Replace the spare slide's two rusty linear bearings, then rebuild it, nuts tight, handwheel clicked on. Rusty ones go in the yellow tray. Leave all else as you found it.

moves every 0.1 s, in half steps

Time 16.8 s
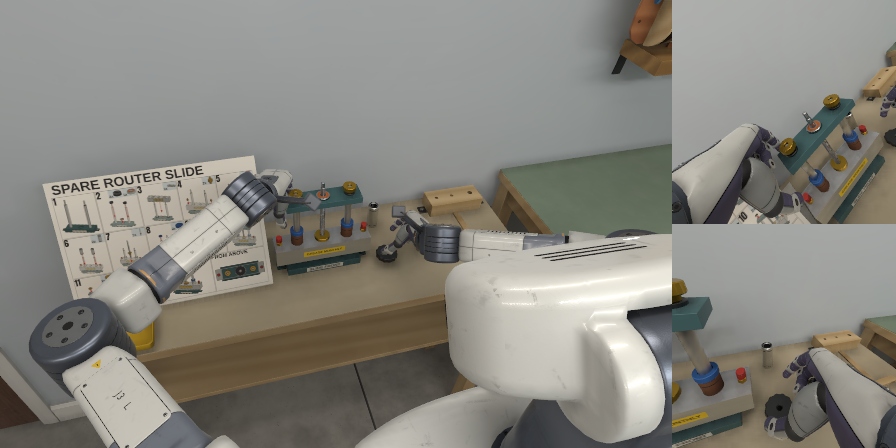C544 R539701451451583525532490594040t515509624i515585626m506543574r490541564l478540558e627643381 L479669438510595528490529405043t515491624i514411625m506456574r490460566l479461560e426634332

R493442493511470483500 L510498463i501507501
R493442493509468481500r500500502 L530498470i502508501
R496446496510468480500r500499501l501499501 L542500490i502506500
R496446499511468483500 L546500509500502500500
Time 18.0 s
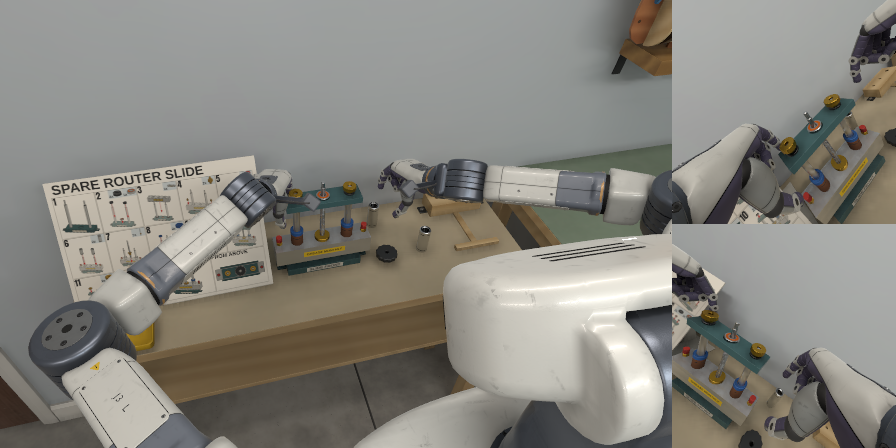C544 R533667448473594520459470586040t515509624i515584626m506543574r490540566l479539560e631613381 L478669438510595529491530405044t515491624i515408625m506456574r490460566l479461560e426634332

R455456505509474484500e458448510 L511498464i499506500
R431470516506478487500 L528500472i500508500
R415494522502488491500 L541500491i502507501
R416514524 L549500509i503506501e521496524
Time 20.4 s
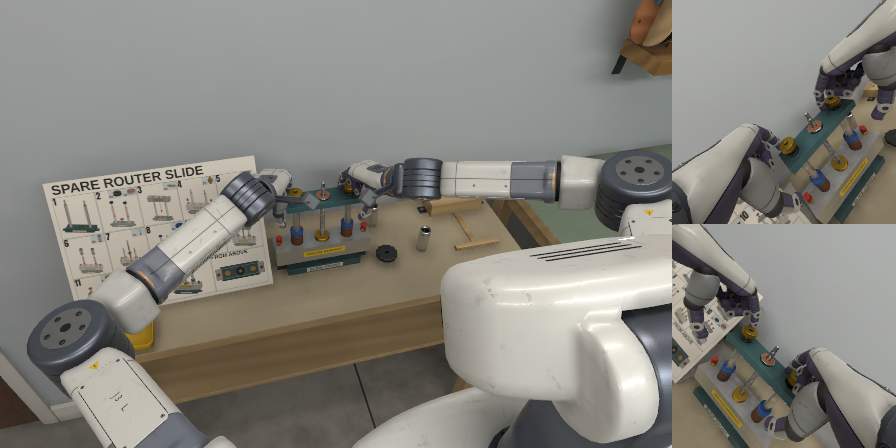C544 R514669446477595520446471579044t515509624i514593624m506543574r490540566l479539560e614610387 L479668439510595528490529405044t515491624i516408625m506456574r490460566l479461560e425634332

R531496477i502491501 L511498464i499508500
R542498495i500490501 L531498472i500508500
R542500519i499491500 L542498492i501505500
R536502538i498494500 L546500512
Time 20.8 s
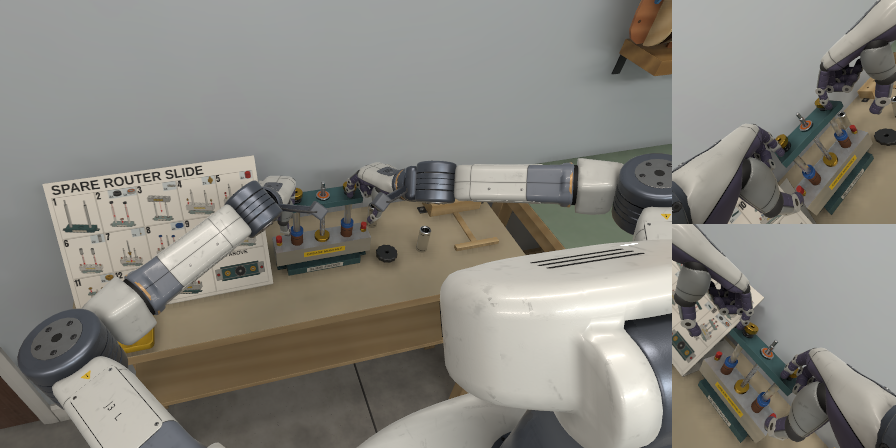C544 R520668443477595520445470578036t515509624i518578625m506543574r490540566l479539560e619610385 L483668433510595529491530405038t515491624i514421625m506456574r490460566l479461560e424635330

R518506549i497500500 L534502531
R494506546i497507500 L513504542i502495501e524490527
R469506528i496511500 L486504542i501492501
R455504505i497512500 L465504530i500491500
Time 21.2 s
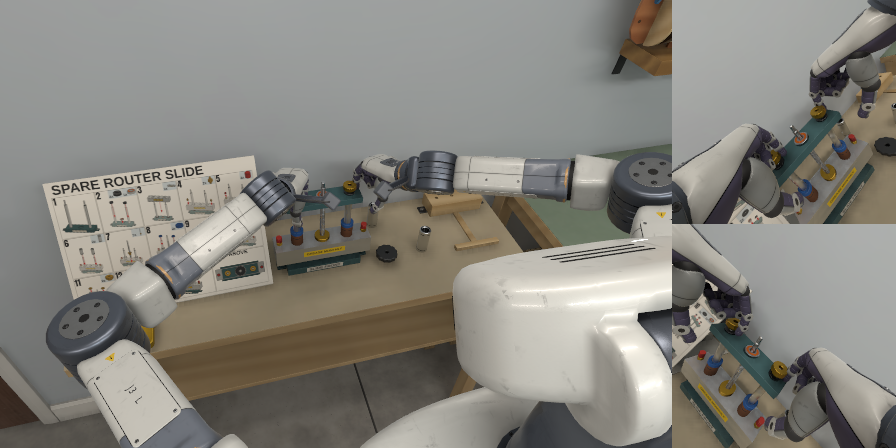C544 R520669451477595520447470579037t515509624i513580625m506543574r490540566l479539560e617610386 L486668440510595528490529405039t515491624i517418626m506456574r490460566l479461560e429634335

R455502481i499511500 L452502511i499492500
R464498465i501505500 L452498494
R487496458501498499500i502499501 L466496475i498502500
R512496460i502495501 L487496464i498506500
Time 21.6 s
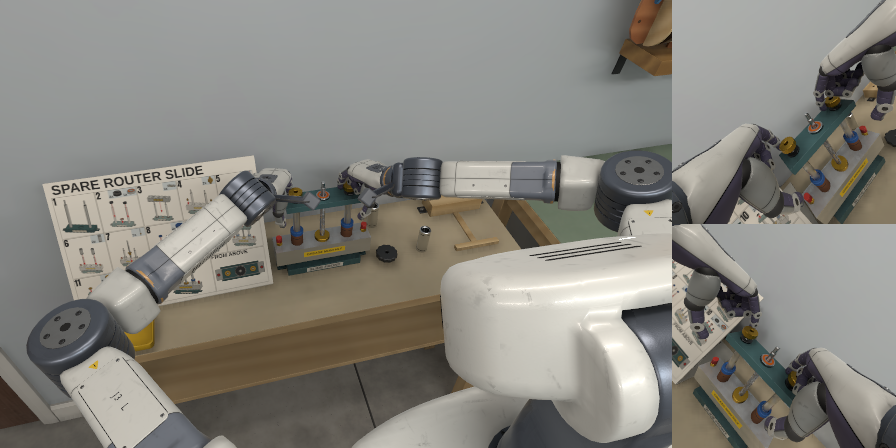C544 R514669445478595520446471579044t515509624i514593625m506543574r490540566l479539560e614610387 L478668438510595528491529405044t515491624i515409625m506456574r490460566l479461560e425634332

R534498477i502492501 L511498464i499507500
R544500497i501490501 L531498472i500508500
R542500519i499490500 L542498492i501505500
R537502539i496491500 L546500512
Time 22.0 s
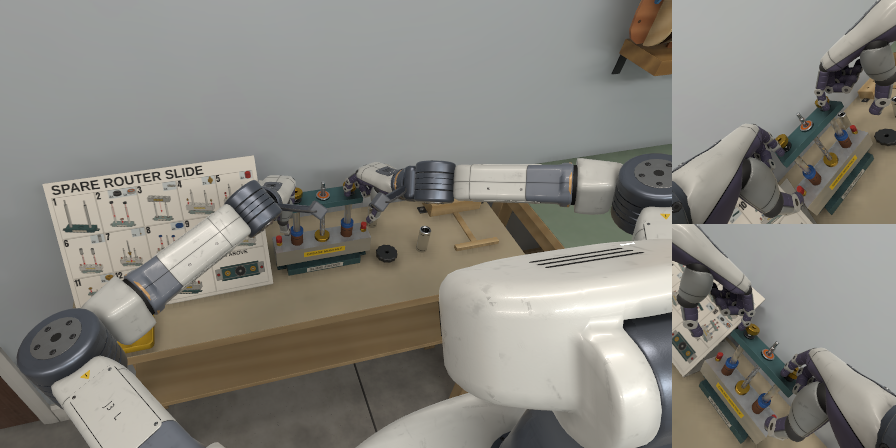C544 R518668442477595520444470577040t515509624i520585626m506543574r490540566l479539560e619610385 L481668433510595529491530405039t515491624i513419625m506456574r490460566l479461560e424635330

R522506553i494495499 L534502531i502499501
R501510552i495505500 L515504543i502496501
R472510531i496510500 L488506543i501492501
R455504505i498511500 L469504531i500493500e505488507
